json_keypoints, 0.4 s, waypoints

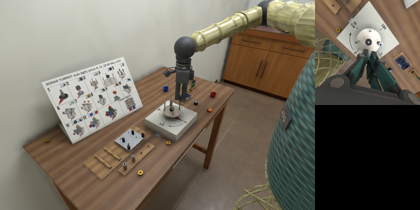R 502 -354 168, 0 0 -100, 26 -97 0, 8. Base. Camera 334 357 648, 30 -75 -59, -93 -37 0
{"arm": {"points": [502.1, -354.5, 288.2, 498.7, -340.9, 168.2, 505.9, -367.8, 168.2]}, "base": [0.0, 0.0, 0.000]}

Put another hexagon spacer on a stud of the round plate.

{"arm": {"points": [502.1, -355.0, 284.4, 499.2, -344.8, 164.5, 504.5, -364.1, 164.3]}}
